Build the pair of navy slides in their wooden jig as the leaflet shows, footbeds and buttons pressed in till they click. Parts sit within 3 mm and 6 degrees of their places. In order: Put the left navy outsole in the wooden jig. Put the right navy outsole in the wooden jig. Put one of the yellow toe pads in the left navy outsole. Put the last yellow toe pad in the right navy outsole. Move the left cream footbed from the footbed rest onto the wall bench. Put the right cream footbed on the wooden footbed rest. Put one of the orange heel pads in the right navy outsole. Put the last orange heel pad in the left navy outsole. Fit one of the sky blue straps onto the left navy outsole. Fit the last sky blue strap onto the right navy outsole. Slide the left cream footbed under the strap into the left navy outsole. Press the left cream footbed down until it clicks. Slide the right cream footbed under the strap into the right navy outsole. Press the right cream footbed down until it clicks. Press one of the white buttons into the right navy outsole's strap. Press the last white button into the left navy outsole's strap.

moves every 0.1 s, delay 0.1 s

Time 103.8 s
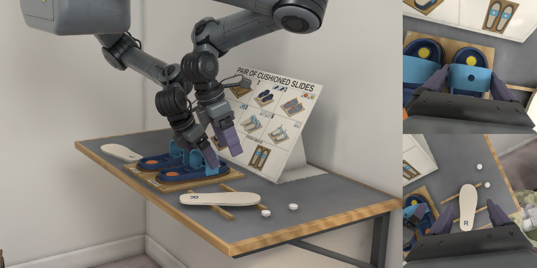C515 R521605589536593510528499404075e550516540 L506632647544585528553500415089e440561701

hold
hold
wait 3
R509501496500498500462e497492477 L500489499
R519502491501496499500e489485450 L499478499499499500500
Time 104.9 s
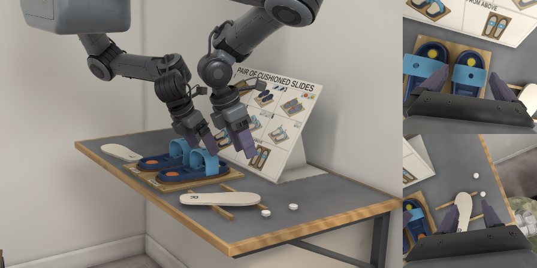C515 R531606584537592513536499407046e542510515 L504621648542587527558497419094e426570694

R538500484503492497500 L483490513496487501500e464515475
R522499491 L490496508498492501500e482504495
R507499499501498499500 Le495497510
Le499495515
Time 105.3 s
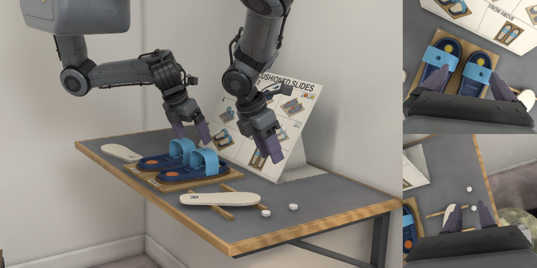C515 R545606577538590519545500411037e529505497 L498617652535589528570495429094e411578684

L500500500e500495515
Le500495514
R507500497500499499500 L496499502499497500482
R523501491501496498500 L488498509497491501500
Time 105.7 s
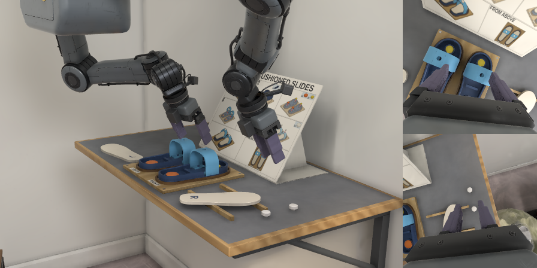C515 R545606578538590520546500411037e529505496 L498617652535589529570495429094e411576690

R530502486501494498500 L481498512495486502500
R524501488501495498500 L478499513495483502500
R515500494501497498500 L479500515496483502500
R507500498 L480501516497483502500
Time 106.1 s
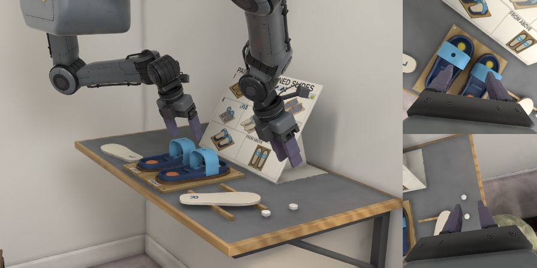C515 R555607573539589524552500414037e524504491 L491616657527592529583493444076e401578686

R502500500500499500500 L479501514497483502500
L479502514498483502500e482499497
L479502514498483502500e484498498
R500500500 L479502515498483502500e484498497
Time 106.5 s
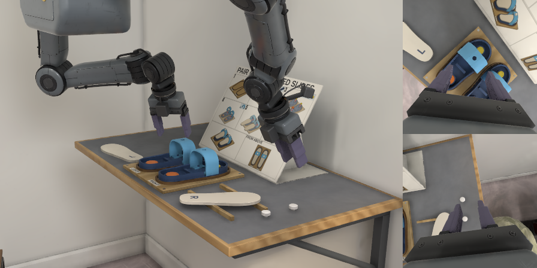C515 R557607573540588525553500415037e523503490 L481616663517594530595493468076e392578683

L479502513499483502500
L479502513499483503500
L480502514500483502500
L480502514500483502500
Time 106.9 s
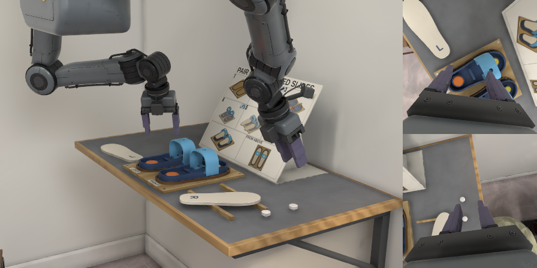C515 R557607573540588525553500415037e523503490 L472617670505595531600496494076e385577681

L479502515501483502500
L479503514501483502500
L480503514502483502500
L479504514502483502500
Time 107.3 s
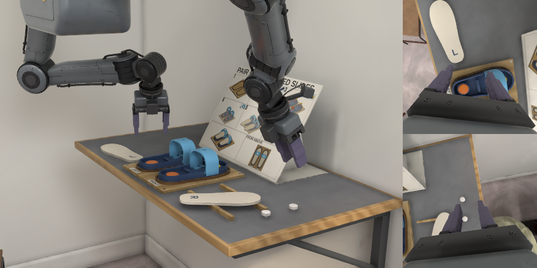C515 R557607573540588525553500415037e523503490 L463618676495595531598499520076e379576681

L479506514502483502500
L479507514503483502500
L480510514504484502500
L481514514504485502500
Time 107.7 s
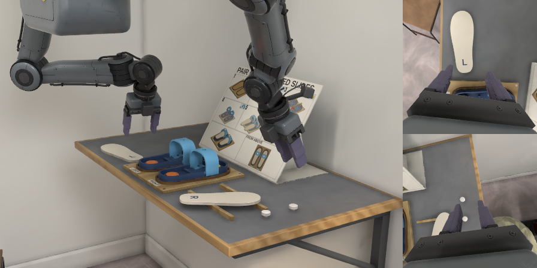C515 R557607573540588525553500415037e523503490 L454621682483593532589500545076e374574682

L484515510503487501500
L490515506502492501500
L496512503501496501500
L499507501
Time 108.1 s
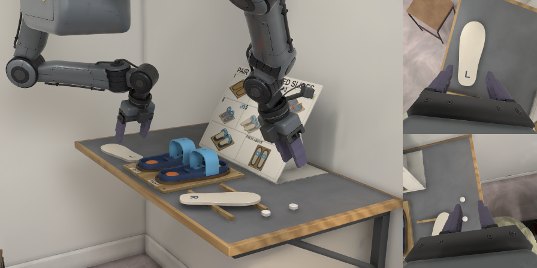C515 R557607573540588525553500415037e523503490 L447627687475591532579500561076e371572683

L500503500
hold
L500501500
hold
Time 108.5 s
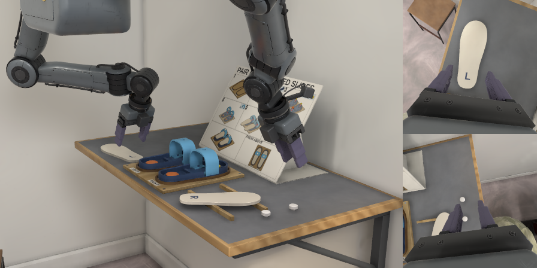C515 R557607573540588525553500415037e523503490 L446629687474591532578500562076e371572683

hold
hold
L500508500
L500516500
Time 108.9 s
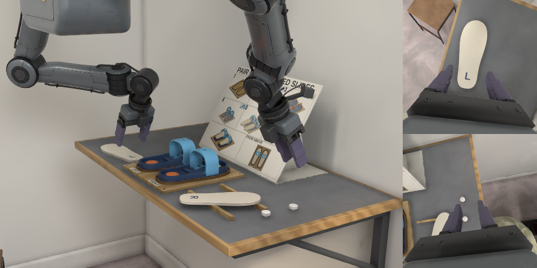C515 R557607573540588525553500415037e523503490 L447630687475591532578500562076e371572683

L500519500
L500518500
L499516500
L499513499
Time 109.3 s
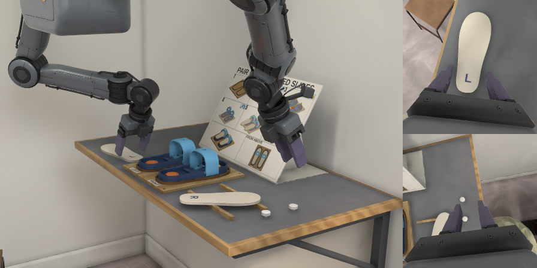C515 R557607573540588525553500415037e523503490 L446638687475591532578500562076e372572684

L500507500
hold
hold
L500500499500500500470
hold
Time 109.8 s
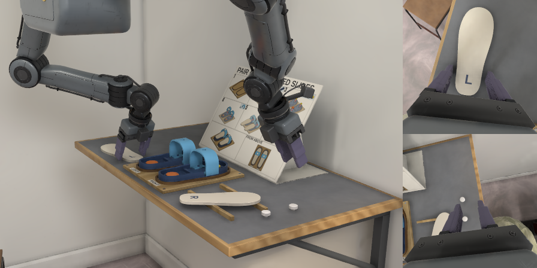C515 R557607573540588525553500415037e523503490 L446641687475591532578500562076e373572685

L500500500
hold
hold
hold
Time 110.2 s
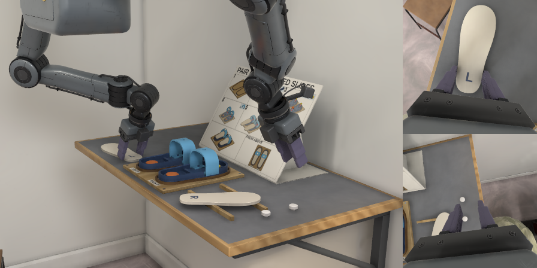C515 R557607573540588525553500415037e523503490 L446641687475591532578500562058e373572685

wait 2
L500488500
L500475499500501500500
L500466497499504500500
L500460493498507500500
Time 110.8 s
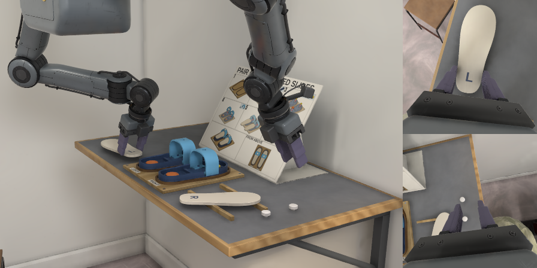C515 R557607573540588525553500415037e523503490 L446635687475591532579500562057e372572684

L500463489496512500500
L500470486496516500500
L500478485496517499500
L500485485496517499500
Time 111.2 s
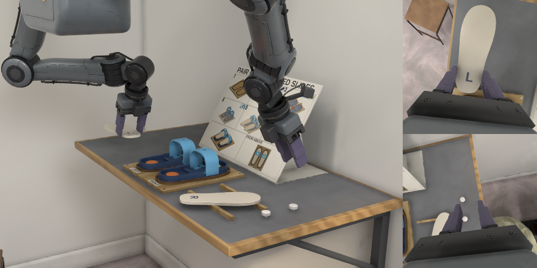C515 R557607573540588525553500415037e523503490 L446620683481593531588502547057e368571681

L500490485496518499500
L500493485497518499500
L500495485497517499500
L500497485497517499500
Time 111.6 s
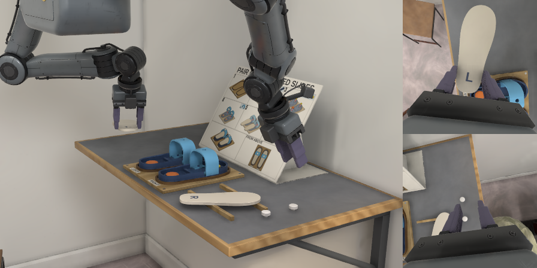C515 R557607573540588525553500415037e523503490 L446614676491595530598502521057e364569681

L500499485498518499500
L500500485499518499500
L501499485499517498500
L500500485499517498500
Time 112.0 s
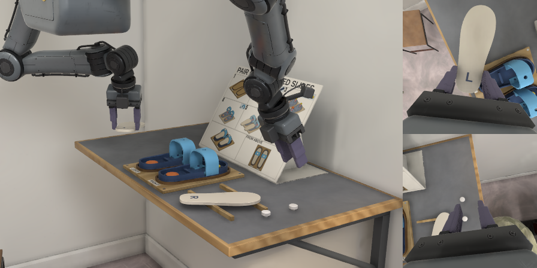C515 R557607573540588525553500415037e523503490 L446613669500596528600501494057e362567684

L500500485500518499500
L501500485500518499500
L501501485500517498500
L500501484501518498500
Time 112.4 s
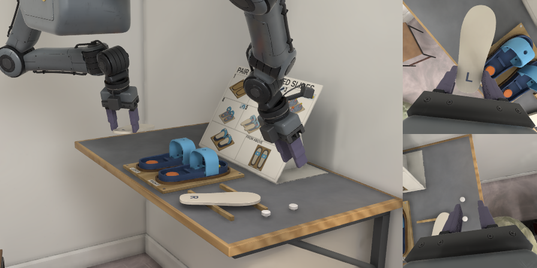C515 R557607573540588525553500415037e523503490 L447613662510596527594499467057e363565690

L500502485502518498500
L500504484501517498500
L500506484502517498500
L500507485503517498500
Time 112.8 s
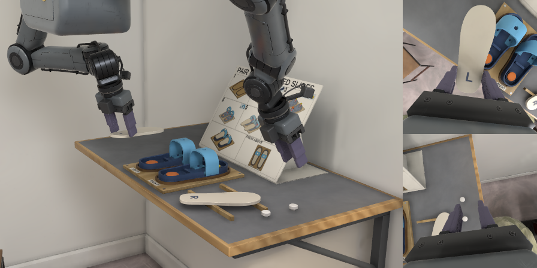C515 R557607573540588525553500415037e523503490 L447614655521595525582497443057e369565698

L501511485503518498500
L500515484503517499500
L500522485503515499500
L500528487503513498500e555503511
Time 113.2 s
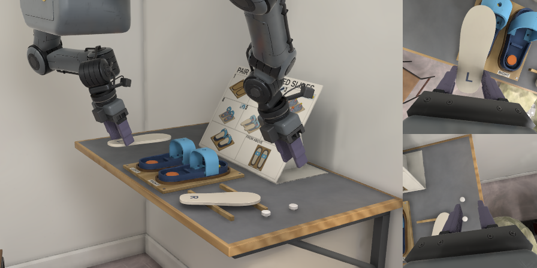C515 R557607573540588525553500415037e523503490 L447619649530593523564498423057e383566704

L500525494502508499500e552498512
L500519499501503500500e538495509
L499512500e523495506
L500506500e513497504
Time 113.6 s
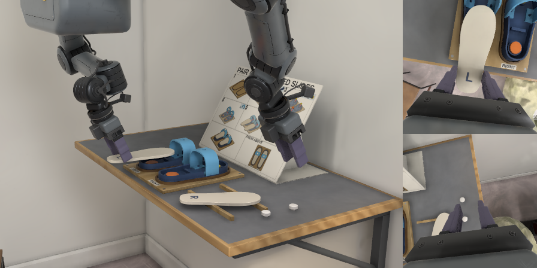C515 R557607573540588525553500415037e523503490 L447629645535591521553500415057e404566709

L500502500e505498502
L500501499e502499501
Le501499500
L500500500500501500500
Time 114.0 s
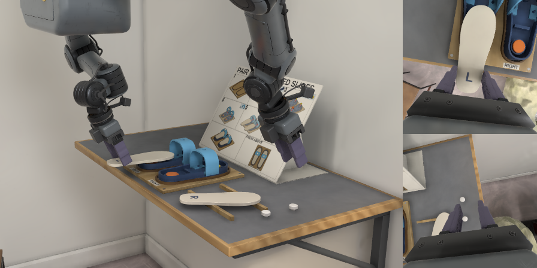C515 R557607573540588525553500415037e523503490 L447631645535591521553500415057e408565710

hold
hold
L507500505501499500500
L515500510501498501500
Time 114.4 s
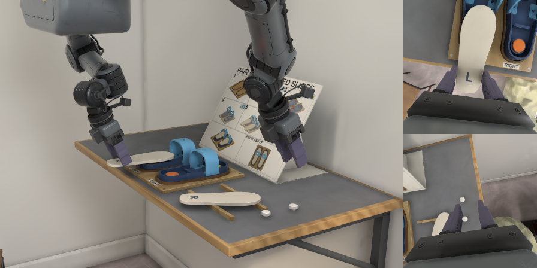C515 R557607573540588525553500415037e523503490 L447631645535591521552500415057e409565710

L520500513
L522500514
L524499514
L524499514
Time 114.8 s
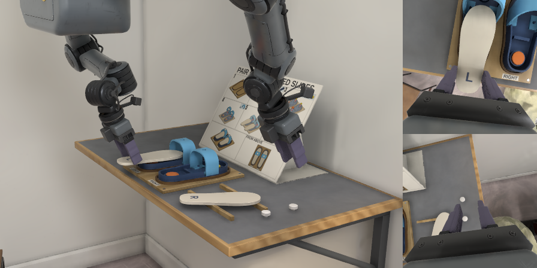C515 R557607573540588525553500415037e523503490 L454631650533592522554501416057e409564712

L523500514
L523500514e514488511
L519499511e510490509
L513499508e508493506
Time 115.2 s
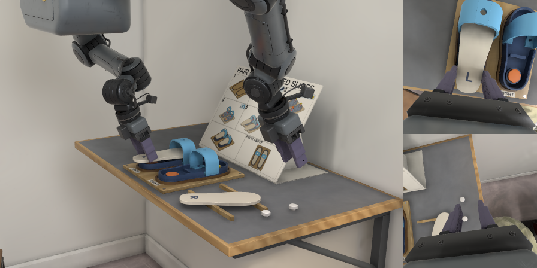C515 R557607573540588525553500415037e523503490 L465631657534591522554501416057e414560715

L508500504e506496504
L504500503e503498502
L501500501e501500501
Le500500501
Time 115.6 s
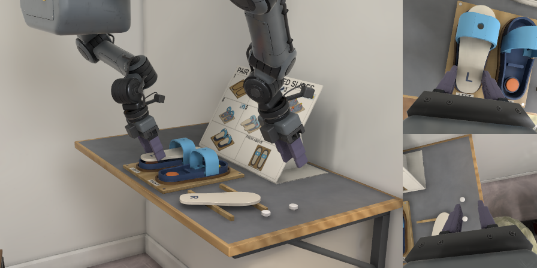C515 R557607573540588525553500415037e523503490 L469631659534591522554501416057e416558717

hold
hold
L500502500500499499500
L500504500
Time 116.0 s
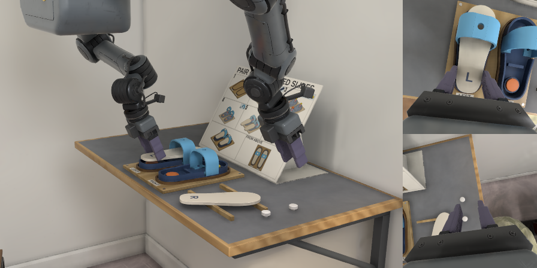C515 R557607573540588525553500415037e523503490 L469631659534591522554501416057e416558717

L500504500
L500503500
hold
hold
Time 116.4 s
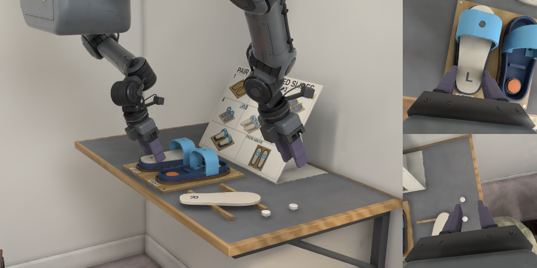C515 R557607573540588525553500415037e523503490 L469633659534591523554500416057e421555719

hold
L499501500499500500510
L500501500499500500509
L500500500
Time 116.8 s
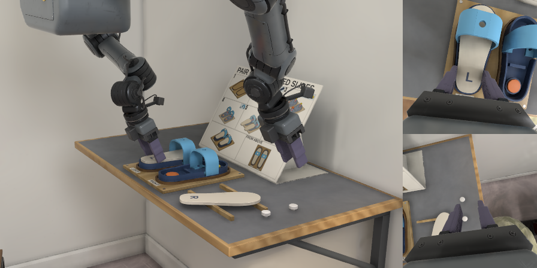C515 R557607573540588525553500415037e523503490 L469633659534591522554500416058e421554719

hold
hold
hold
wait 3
L501494499
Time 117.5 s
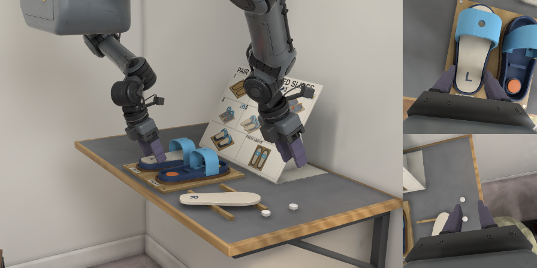C515 R557607573540588525553500415037e523503490 L469633659534591522554500416066e422554720

L502490501
L505492504
L511495508501500500470
L514498509501501500500
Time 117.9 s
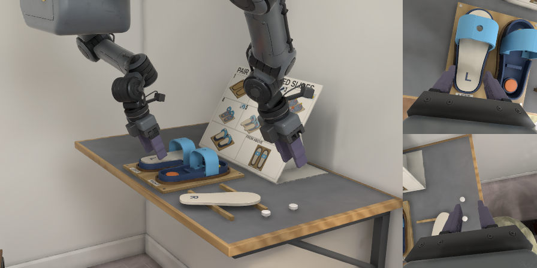C515 R557607573540588525553500415037e523503490 L470630660534591522554499416066e416557718

L514500508
L514500509
L512501507500501500500
L509504505
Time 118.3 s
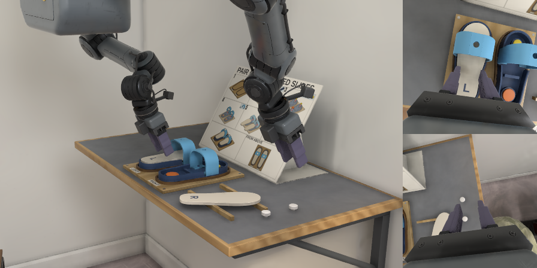C515 R557607573540588525553500415037e523503490 L476630664534591522554500416036e419555719

L506506503
L503507502
L500506500
L500505500
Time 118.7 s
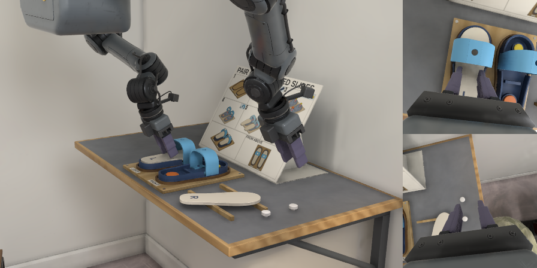C515 R557607573540588525553500415037e523503490 L479632665534591522553500415036e423551721

L499507500
L499510500
L499512500
hold
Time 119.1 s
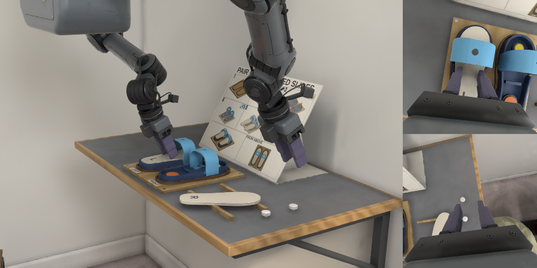C515 R557607573540588525553500415037e523503490 L479633665535591522553500415036e423550722

hold
hold
hold
L500495497
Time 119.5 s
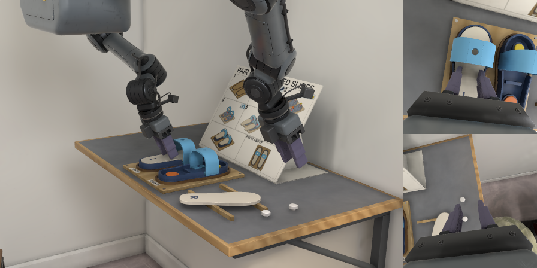C515 R557607573540588525553500415037e523503490 L479633665535591522553500415036e423550722

L501481495500501500500
L504477491500502499500
L505484490500502499500e490526475
L506489486500503499500e482530468
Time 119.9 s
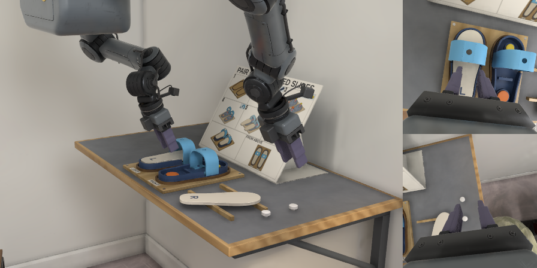C515 R557607573540588525553500415037e523503490 L480626663535591521551500414036e420557717

L504491485500503499500e464536457
L502492488501502500500e460534453
L503493485501503500533e472525456
L509491470501506499500e491516465
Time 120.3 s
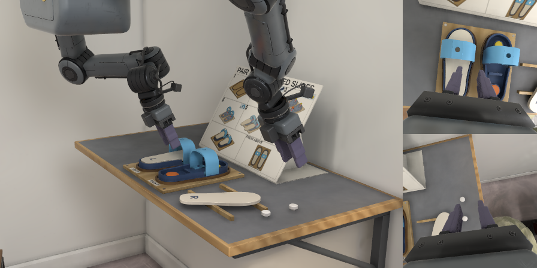C515 R557607573540588525553500415037e523503490 L482622657536591519548500412036e407572699

L514492458500508499500e508510476
L515496451500510499500e522503488
L515498451501511499500e532500494
L515499451500510499500e536499490
